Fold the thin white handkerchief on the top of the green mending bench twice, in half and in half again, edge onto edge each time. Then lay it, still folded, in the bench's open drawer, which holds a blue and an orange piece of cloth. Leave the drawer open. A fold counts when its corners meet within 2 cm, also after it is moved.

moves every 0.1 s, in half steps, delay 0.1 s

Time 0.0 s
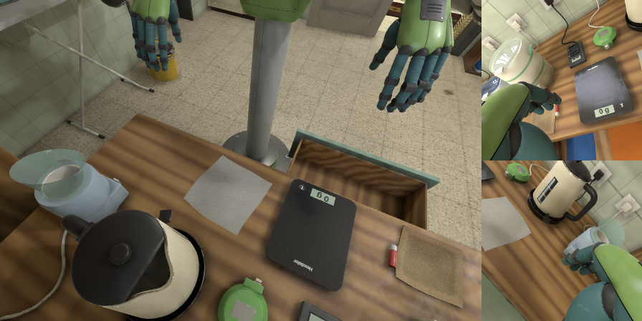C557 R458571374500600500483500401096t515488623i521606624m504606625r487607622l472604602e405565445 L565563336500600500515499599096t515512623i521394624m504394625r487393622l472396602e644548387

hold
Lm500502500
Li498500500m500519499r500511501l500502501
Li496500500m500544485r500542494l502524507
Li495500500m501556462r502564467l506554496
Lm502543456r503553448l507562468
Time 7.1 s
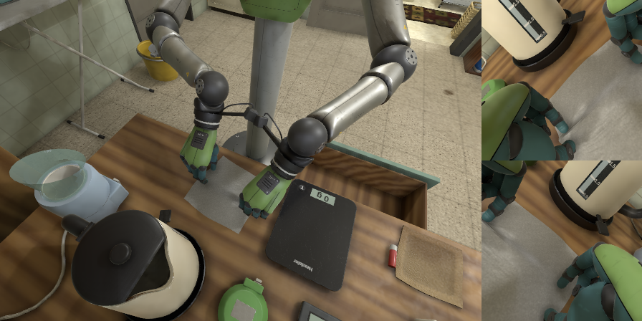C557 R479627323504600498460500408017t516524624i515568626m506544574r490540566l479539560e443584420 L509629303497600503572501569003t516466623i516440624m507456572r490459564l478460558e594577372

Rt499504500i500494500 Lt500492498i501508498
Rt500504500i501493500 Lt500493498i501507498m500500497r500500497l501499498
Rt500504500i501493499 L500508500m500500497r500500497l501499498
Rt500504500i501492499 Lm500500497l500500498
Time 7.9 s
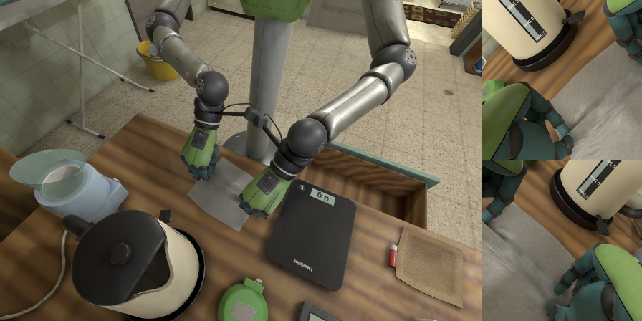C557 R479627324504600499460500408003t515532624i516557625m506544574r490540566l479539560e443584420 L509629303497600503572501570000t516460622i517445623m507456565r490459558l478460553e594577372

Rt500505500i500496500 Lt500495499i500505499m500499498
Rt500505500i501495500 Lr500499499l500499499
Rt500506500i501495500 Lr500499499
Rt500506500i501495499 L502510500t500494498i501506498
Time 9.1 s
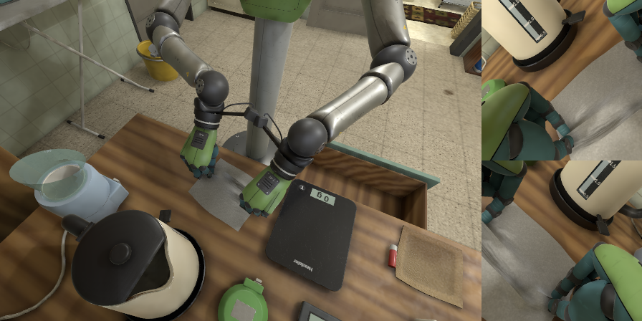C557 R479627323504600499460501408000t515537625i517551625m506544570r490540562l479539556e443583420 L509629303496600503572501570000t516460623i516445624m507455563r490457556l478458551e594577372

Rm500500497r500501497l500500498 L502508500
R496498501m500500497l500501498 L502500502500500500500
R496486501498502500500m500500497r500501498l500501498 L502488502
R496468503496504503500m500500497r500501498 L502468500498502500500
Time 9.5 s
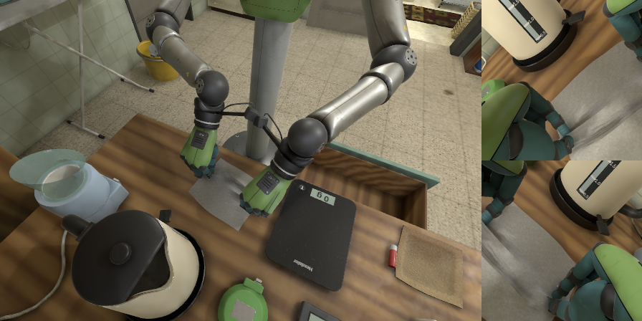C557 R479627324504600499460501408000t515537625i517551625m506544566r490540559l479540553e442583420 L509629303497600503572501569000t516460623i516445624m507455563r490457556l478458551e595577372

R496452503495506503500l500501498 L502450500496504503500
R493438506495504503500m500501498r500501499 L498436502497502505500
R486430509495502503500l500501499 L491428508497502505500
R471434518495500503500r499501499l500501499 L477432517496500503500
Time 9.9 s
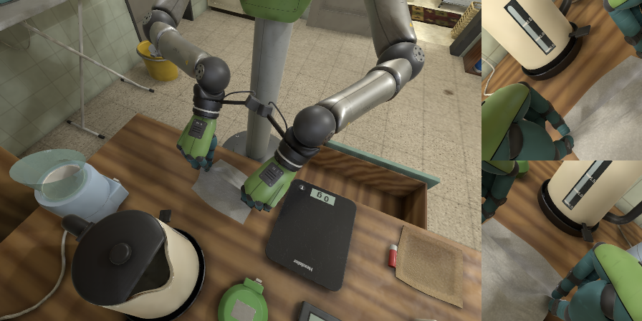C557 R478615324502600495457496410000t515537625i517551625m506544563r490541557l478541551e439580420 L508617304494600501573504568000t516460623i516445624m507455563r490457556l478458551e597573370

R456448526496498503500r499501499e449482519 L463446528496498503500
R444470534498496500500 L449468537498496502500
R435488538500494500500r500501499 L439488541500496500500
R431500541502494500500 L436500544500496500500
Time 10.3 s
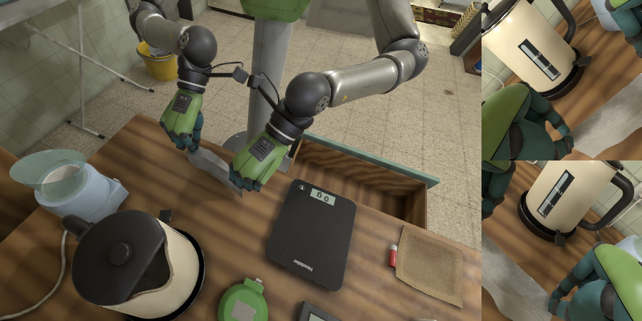C557 R467605330501600491459493409000t515537625i517550625m506545563r490542556l478542551e427578427 L499607310492600498572507569000t516460623i516445624m507455563r490457556l478458551e593572369

R431502541502494500500r500501500 L436502546500494500500e459504498
R431502541500496500500 L434502547502494500500
R431502541500496500500 L434500545500496500500
R429502542500494500500 L434500547500496500500
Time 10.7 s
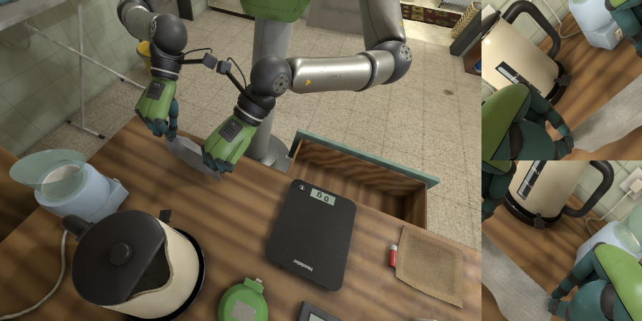C557 R452605340501600492462493408000t515537625i517550625m506545563r490543556l478542550e416579439 L484607320492600498569507572000t516460623i516445624m507455563r490457556l478458551e583574369

R433502541e451486559 L436502546500496500500
R431502541502496500500 L436502546500496500500
R429502543502494500500 L434502547500494500500
R431502541500494500500 L434502547500494500500
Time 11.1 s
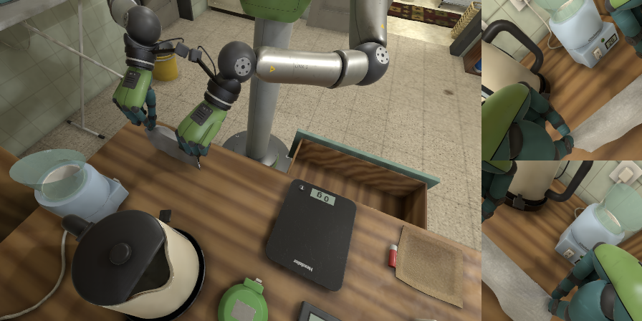C557 R437606349502600492466493406000t515537625i517550625m506545563r490543556l478542550e406576452 L470607330492600498566507575000t516460623i516445624m507455563r490457556l478458551e571576371

R431500541500496500500 L434502547502496498500e441496510
R431502541500496500500 L436502544500496498500e441494510
R429502542500494500500 L434502547500496500500e438496517
R431504541 L436504546500494500500e439498521
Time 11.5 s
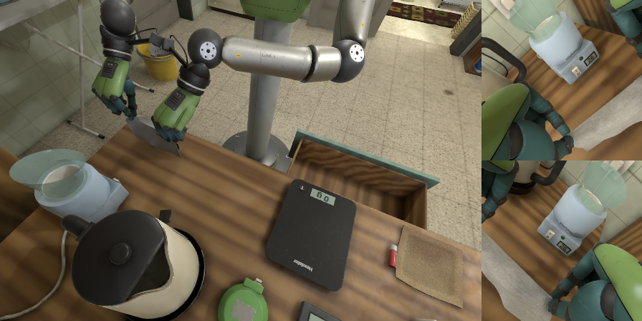C557 R422606358502600492469493405000t515537625i517550625m506545563r490543556l478542550e399571466 L456608341493600497564507577000t516460623i516445624m507455563r490457556l478458551e558575374

R431502541500496500500 L436502546500494500500e440488517
R440502535500496500500 L443502541500496500500e449476511
R449502529500496500500 L452500533e458470505
R462502522 L464502524500498500500e468474503
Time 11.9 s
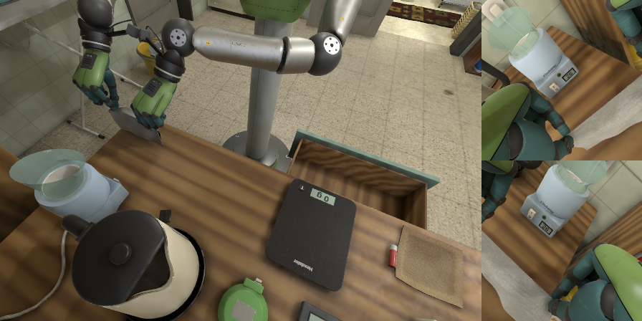C557 R409606366502600492472493404000t515537625i517550625m506545563r490543556l478542550e395566477 L442608350493600497561507579000t516460623i516445624m507455563r490457556l478458551e546571377

R471500518500498500500 L474500520e476480503
R484500510 L486500511500498500500e486488503
hold
hold
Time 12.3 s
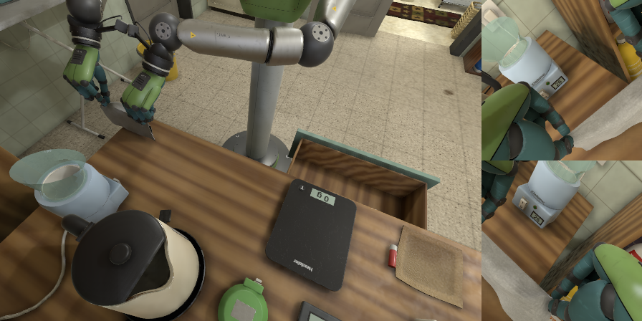C557 R403606369502600492474493404000t515537625i517550625m506545563r490543556l478542550e394564481 L437608354493600497560507580000t516460623i516445624m507455563r490457556l478458551e542568377

R500500500
hold
hold
hold
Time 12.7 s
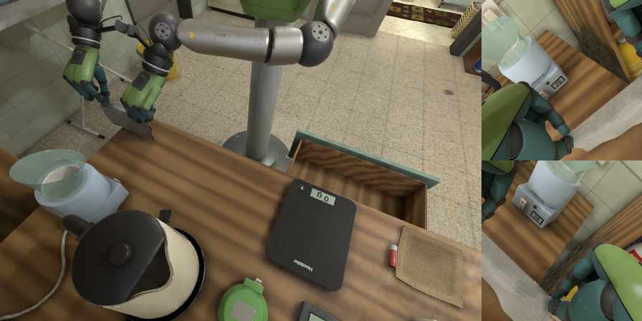C557 R403606369502600492474493404000t515537625i517550625m506545563r490543556l478542550e394564481 L438608354493600497560507580000t516460623i516445624m507455563r490457556l478458551e542568377

hold
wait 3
L500500500498500502500
R501506504492500502500 L502504502493500506500e512498491
R504512509480500504500 L508512507486500511500e524500487
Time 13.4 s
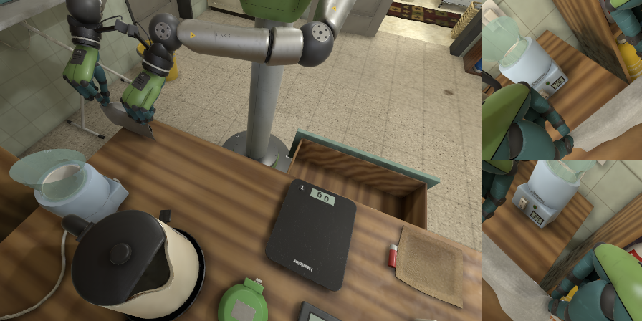C557 R403606369502600491474492404000t515537625i517550625m506545563r490543556l478542550e394564482 L438608354492600496560508580000t516460623i516445624m507455563r490457556l478458551e543568377

R506520517471502508500 L511520512475500518500e536528495
R509526523461502510500 L514526519468500523500
R512528526457500511500 L515530523467500525500
R512526528457500511500t501516495 L516530525467500525500
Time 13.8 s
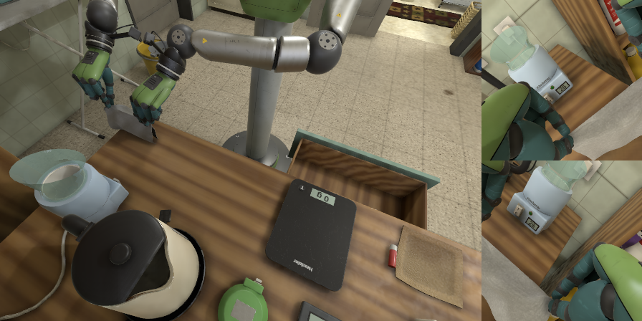C557 R405611372495595468475468409000t515537625i517550625m506545563r490543556l478542550e395565494 L439612356477595477557532576000t516460623i516445624m507455563r490457556l478458551e552576377

R514528530459500511500 L518532527466498523500
R516528529461500510500 L516530527468498523500i501507498e527546521
R515528532459500509500i502487495 L516532529468500523500e523544524
R513530534457500509500 L517532533466500523500t500494498e520546528
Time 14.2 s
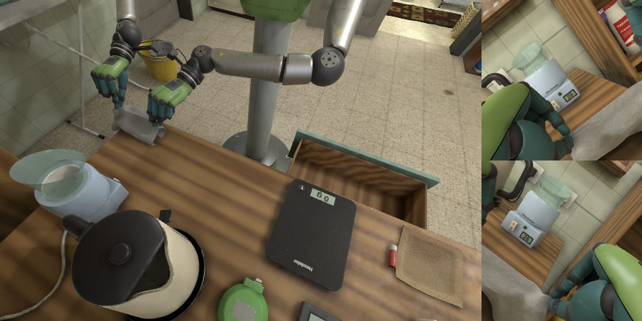C557 R408616377489580441479440423000t515537625i517550625m506545563r490543556l478542550e406581509 L442618361461580455548560565000t516459623i516445624m507455563r490457556l478458551e558587381

R511528534463502510500 L517528533470500523500t500493498e514540528
R509526533471502508500 L514526528475500518500
R508522527475502507500 L513522522479500515500
R507524525477502507500 L511520522481500514500i501508497
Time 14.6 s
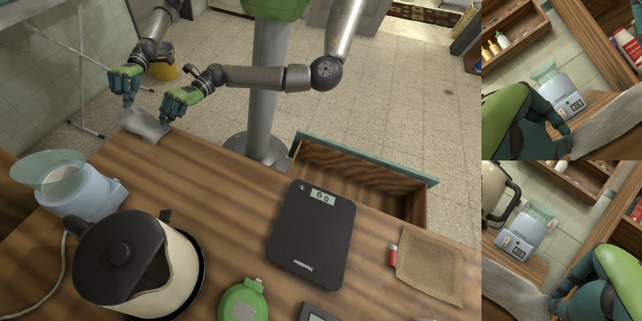C557 R411620383485564425483423438000t515537625i517550625m506545563r490543556l478542550e431603518 L445623367451564441539577551000t516459623i516445625m507455563r490457556l478458551e560593386

R509524525477502507500 L513522522482500514500
R509522523481500506500e638544457 L512522520484500512500
R508516517487500505500e585522468 L510518516489500506500
R504512511492500502500t501515495i502488495l500500501 L507514513495500503500
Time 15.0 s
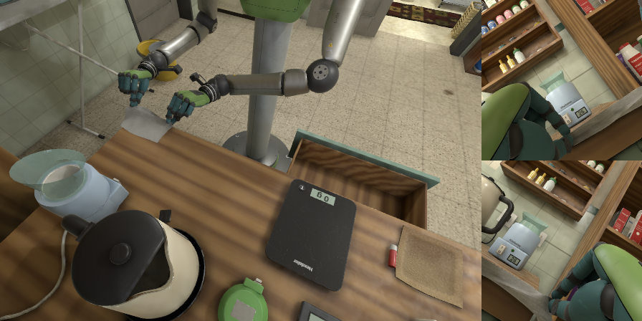C557 R413626389482549415488413452000t515536625i517550625m506545563r490543556l478542550e470619510 L447627373444549433530587539000t516459623i516445625m507455563r490457556l478458551e560599391

R501506506t501507497i501498498m500499503r500499502
Rt501495499i499511501m500500506r500498506l501498504
Rt500489499i498518501m500498509l501498505 L500500498
Rt500487500i498517500m500498506
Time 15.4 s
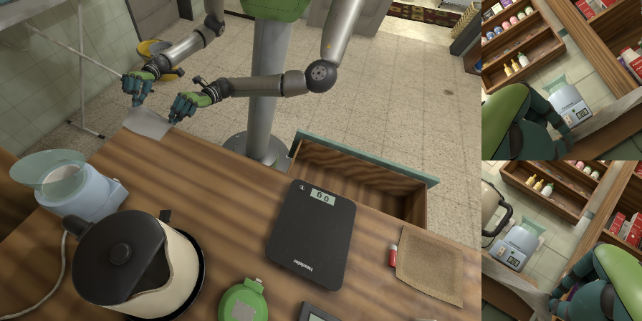C557 R414627390481547414488412454000t516536624i517555625m506544567r490541559l478540553e472620510 L448628374444548432529588538000t516459623i516445625m507455563r490457556l478458551e561599392

R502498498t500492500i499509499m500499504r500500502l500499503 L498500500500500500500
Ri500502499m500500502r500500502l500500502
Rr500500502
R495504497496500501500t500496500i500504500m500501502r500500502l501500502 L500500500
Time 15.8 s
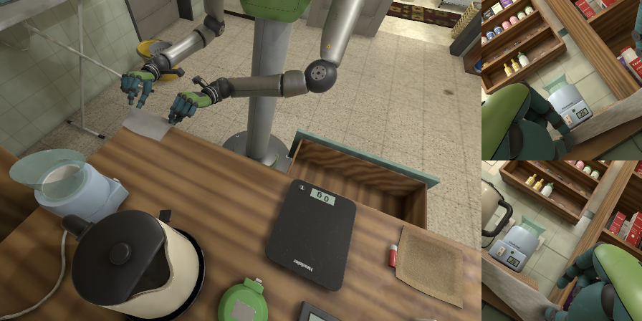C557 R414627390481547414488412454014t515526624i515568625m506543573r490541563l478539557e472620510 L448628374444547432529588538000t516459623i516445625m507455563r490457556l478458551e560599392

R488516492492500502500i500505500r500500502
R482524483490500502500t500496500
R482518475492500502500r500499501l500500501e495508458
R488508470494500501500t500499500r500499501l500500501e480504474
